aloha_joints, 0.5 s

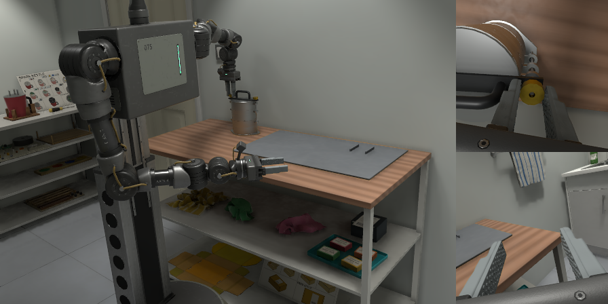R joints -1 -5 -46 92 9 -4 -4, 476 137 932, 80 61 0, 61 -80 0, 64. L joints 82 126 -111 47 -72 22 91, -158 819 999, 0 0 -100, -97 22 0, 26. Torso joints 829. Base. Camera 1097 -1074 1438, -54 78 -32, 83 55 -7
[1.424, 2.198, -1.934, 0.822, -1.263, 0.385, 1.585, 0.24, -0.010, -0.085, -0.809, 1.597, 0.160, -0.067, -0.075, 0.58, 0.829, 0.000, 0.000, 0.000]

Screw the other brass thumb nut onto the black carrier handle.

[1.376, 2.196, -1.975, 0.858, -1.201, 0.445, 1.362, 0.16, -0.010, -0.084, -0.809, 1.597, 0.160, -0.067, -0.075, 0.58, 0.829, 0.000, 0.000, 0.000]
